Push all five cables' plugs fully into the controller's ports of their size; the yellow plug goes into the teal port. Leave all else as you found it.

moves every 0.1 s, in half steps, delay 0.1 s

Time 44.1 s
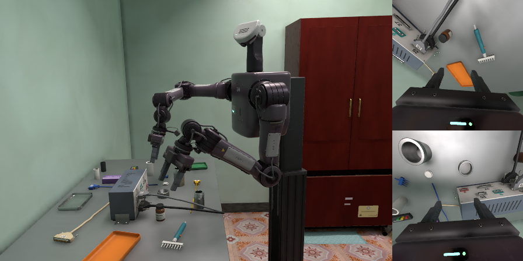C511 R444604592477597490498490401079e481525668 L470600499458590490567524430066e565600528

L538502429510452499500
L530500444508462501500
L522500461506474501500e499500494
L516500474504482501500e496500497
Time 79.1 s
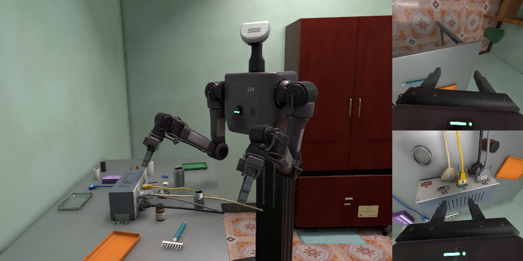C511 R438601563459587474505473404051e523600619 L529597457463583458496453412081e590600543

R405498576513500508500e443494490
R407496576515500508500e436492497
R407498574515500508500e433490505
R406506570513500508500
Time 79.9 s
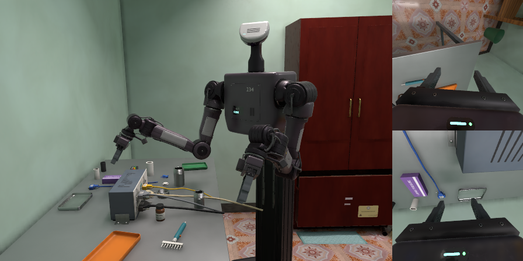C511 R396604593452587488508491401065e500596616 L528597457463583458496453412081e590600543

R411552544506498503500
R413550543506498503500
R422544540506498503500
R435538533506498503500
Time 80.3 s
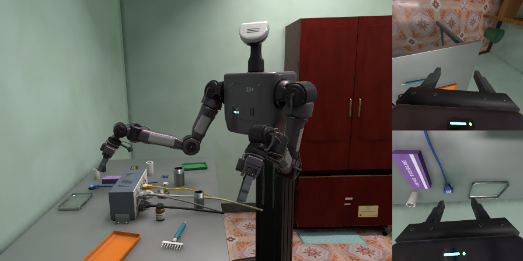C511 R373616604451587492511497401065e487591620 L528597457463583458496453412081e590600543

R452528526504498503500
R467516518
R481506509502500502500
R494502503
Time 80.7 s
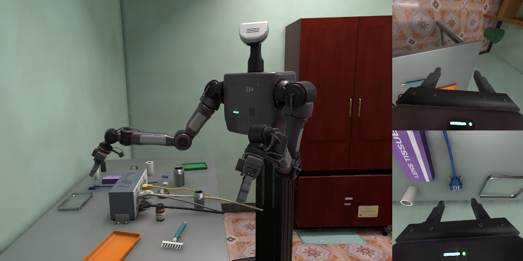C511 R362624610450587493512499401065e479585623 L528597457463583458496453412081e590600543

hold
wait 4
R504496499
hold
hold
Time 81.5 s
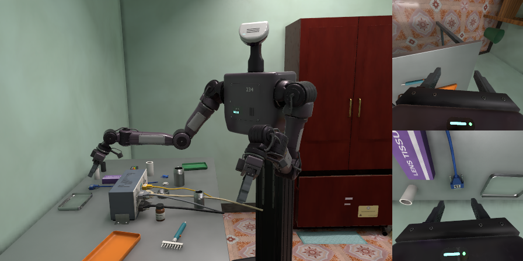C511 R361624610450586494512500401065e478584624 L528597457463583458496453412081e590600543

hold
R502506498
R502518498
R500534498500498500500
R500546498
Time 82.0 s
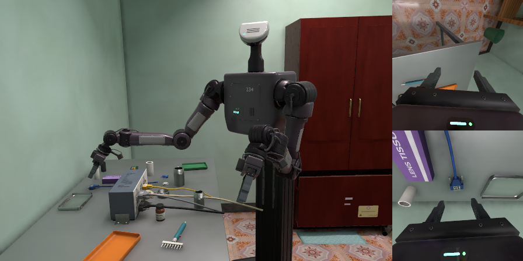C511 R361626610450586494512500401065e478584624 L528597457463583458496453412081e590600543

R500548498
R502542500
R502532500500500500500
R504524501
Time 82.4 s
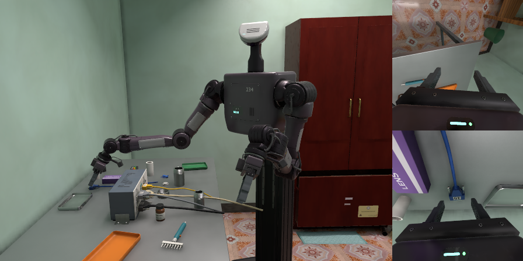C511 R360637610450587493513500401065e477584624 L528597457463583458496453412081e590600543

R504516499
R504510499
hold
R502498500
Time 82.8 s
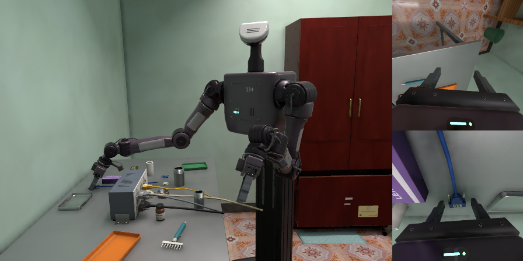C511 R360642610451587493513500401065e477584624 L528597457463583458496453412081e590600543

R502498500500500500460
R504496501500500500460
R504496501500500500460
hold
hold
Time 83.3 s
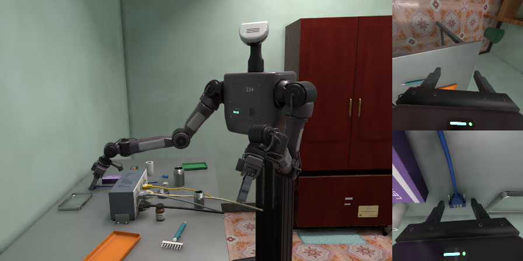C511 R360642610451587494513500401065e477583624 L528597457463583458496453412081e590600543

R502498500500500500460
R502498500500500500460
R504498501502500500490
R504498501502500500490
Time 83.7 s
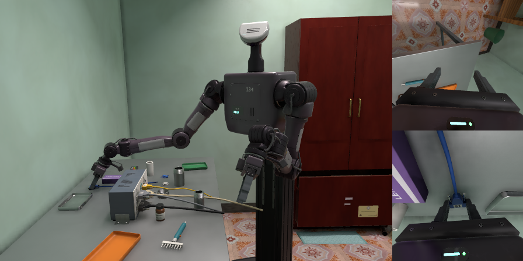C511 R360642610451587493513500401040e477583624 L528597457463583458496453412081e590600543

R502498500500500500490
hold
hold
hold
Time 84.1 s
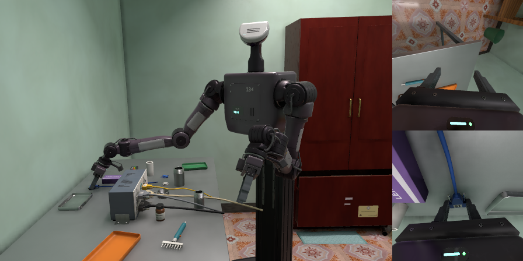C511 R360642610451587494513500401040e477583624 L528597457463583458496453412081e590600543

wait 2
R504484501
R504466501
R504442499
R506422497500502502500
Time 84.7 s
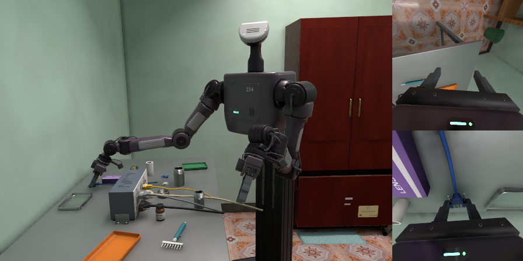C511 R360637610451587494513500401040e477584624 L528597457463583458496453412081e590600543

R509404495500504502500
R513392494499506504500
R517386490499508504500
R522388487499510504500
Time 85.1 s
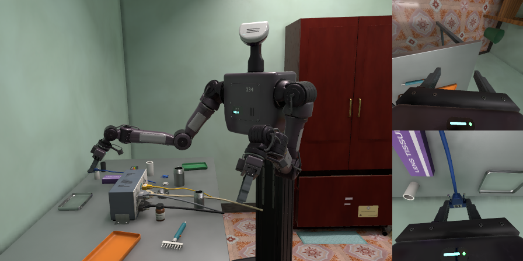C511 R362619609449586495510500401040e479585623 L528597457463583458496453412081e590600543

R536394477499510504500
R553406465499508504500
R573430454
R584448445498504502500
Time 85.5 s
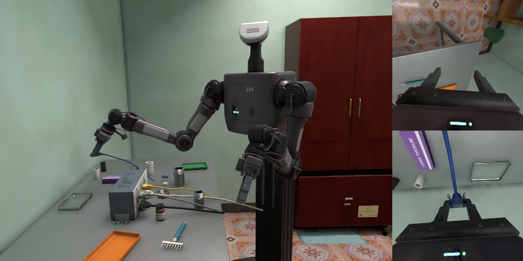C511 R371594603445584499503500400040e481586622 L528597457463583458496453412081e590600543

R591462440
R593470438500502500500
R594476436500502500500
R595480439498502500500
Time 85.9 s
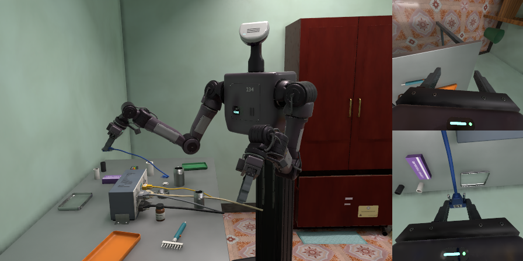C511 R391586590444583499501499400040e488591624 L528597457463583458496453412081e590600543

R601488443
R604498450498502500500
R605512456e530508534
R606526464498500498500e533508539
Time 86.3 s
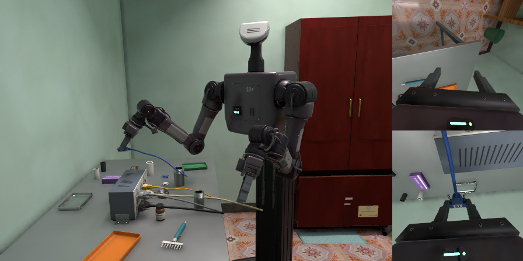C511 R413585578444583499499498400040e493593630 L528597457463583458496453412081e590600543

R607536472496500497500e531502551
R606542476496502497500e526496558
R602550478
R596558479499500496500
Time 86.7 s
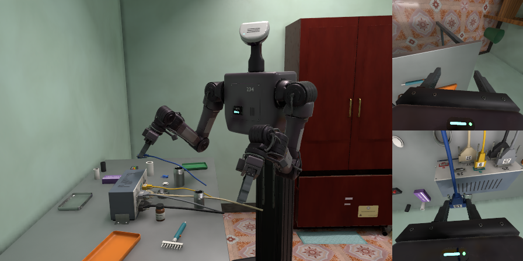C511 R436593572445583498498496400040e500593642 L529597457463583458496453412081e590599543

R579570485501500494500
R556580488503500492500
R527582492505500493500
R503578496505500493500
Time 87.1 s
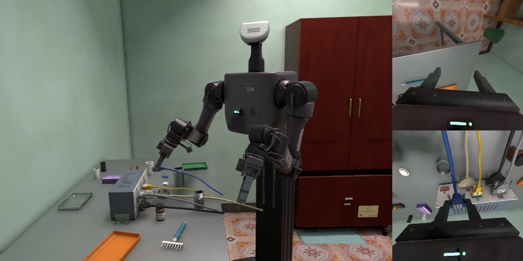C511 R450609569448585499498498400040e499589653 L529597457463583458496453412081e590599543

R484558498
R478536499
R480518499500500500500
R488510498
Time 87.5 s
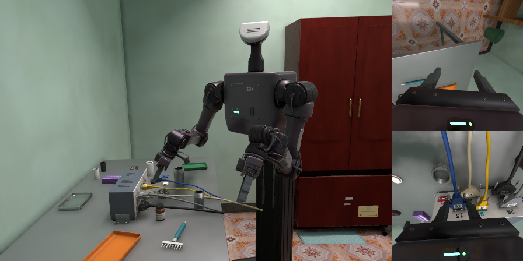C511 R447620569450587501497500400040e500589653 L528597457463583458496453412081e590599543

R496504499
hold
hold
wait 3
R500498502
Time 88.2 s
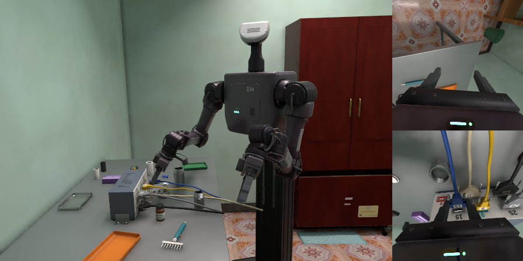C511 R445621568450587501497500400040e500589653 L529597457463583458496453412081e590599543

hold
hold
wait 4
R494498501
R486496500500498500500
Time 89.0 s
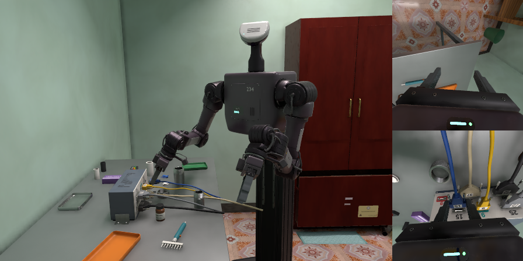C511 R445621569450587501497500400040e500589653 L528597457463583458496453412081e590599543

R482496500
R480496501500500502500
R478498501501500504500
R472496500499500506500
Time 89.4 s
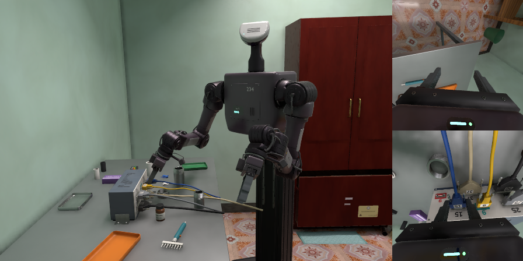C511 R441621569450587501498500400040e501590651 L529597457463583458496453412081e590599543

R465496501499500508500
R464496501
R465494501
R467496502
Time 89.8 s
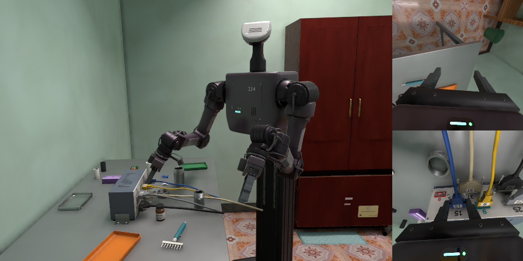C511 R440621569450586502499501400040e500591649 L530597457463583458496453412081e590599543

R478496501497500506500
R490498501497500504500
R498498500498500502500
R504498501498500500500
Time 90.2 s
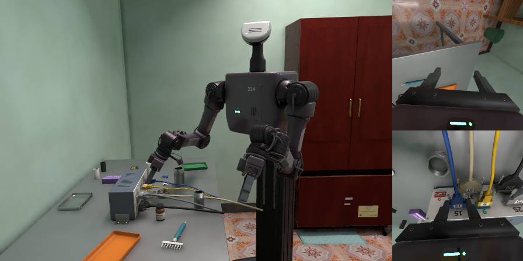C511 R440621569450587502499501400040e501591650 L529597457463583458496453412081e590599543

R506498501
hold
hold
R504500501500500500512
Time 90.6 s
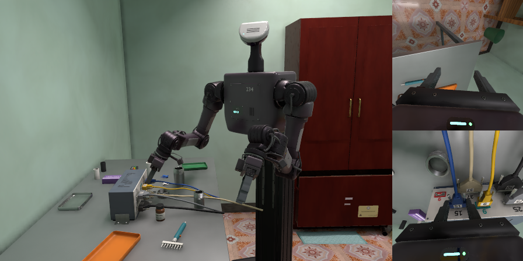C511 R440621569450587501499501400040e501591650 L528598457463583458496453412081e590599543

hold
hold
hold
R504498501
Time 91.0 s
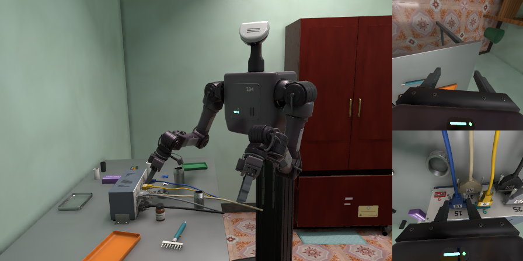C511 R440621569450587501499501400040e500591650 L528597457463583458496453412081e590599543

hold
R504494501
R510486501
R518470500498500500500
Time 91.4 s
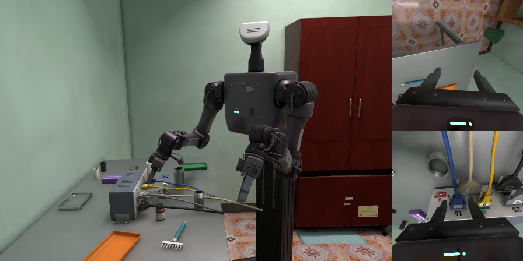C511 R441620568450587501499501400052e501591650 L529597457463583458496453412081e590599543

R528452502
R532436504490498499500
R527424508476494497500
R522422513468492496500
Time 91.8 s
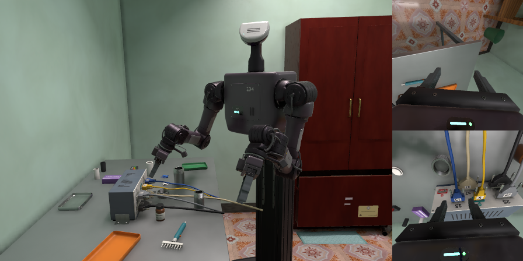C511 R445611569451587497499497400052e504592650 L528597457463583458496453412081e590599543

R516432514470492496500
R511446512476494497500
R507460509482496498500
R505474507488498498500
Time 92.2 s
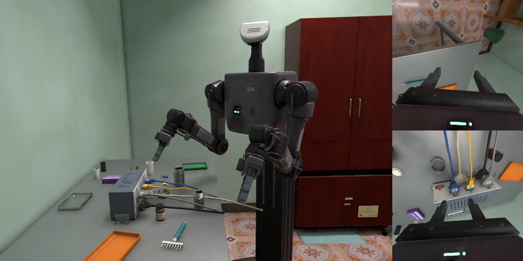C511 R449596572455586476505475403052e527598638 L529597457463583458496453412081e590599543

hold
R501496504498500502500
hold
hold
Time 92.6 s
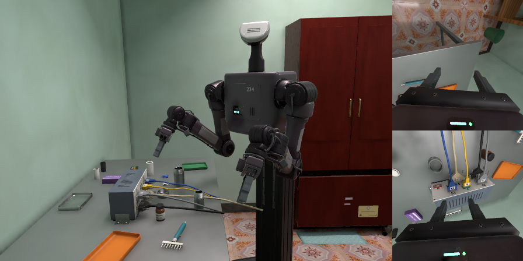C511 R450593572456585470506469405052e533599632 L529597457463583458496453412081e590599543

R502498500
hold
hold
hold
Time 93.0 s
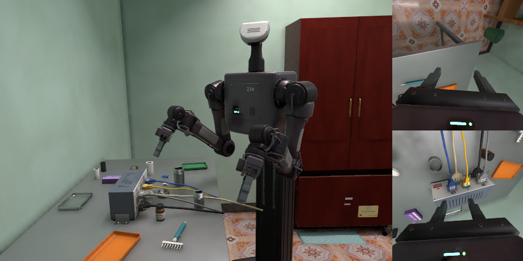C511 R450592572456585470506469405052e533599632 L529597457463583458496453412081e590599543

hold
hold
hold
hold
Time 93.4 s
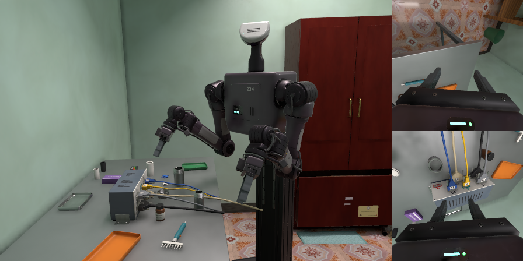C511 R450592572456585470506469405052e533599632 L529597457463583458496453412081e590599543

hold
hold
hold
hold
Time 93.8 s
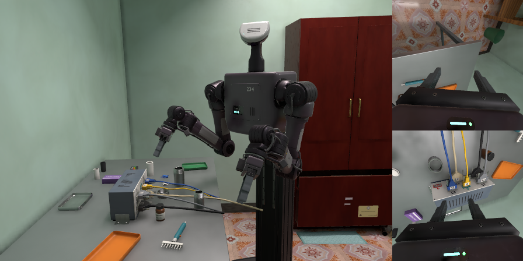C511 R450592572456585470506469405052e533599632 L529597457463583458496453412081e590599543

done
